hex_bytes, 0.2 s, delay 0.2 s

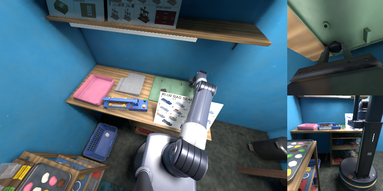R 518 792 669, 13 94 31, -93 0 38, 41. Base. Head 14 56. Camera 1605, 0 83 56, 100 0 0

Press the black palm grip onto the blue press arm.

8EF9907187EF7FA7CFB7E800800800800800
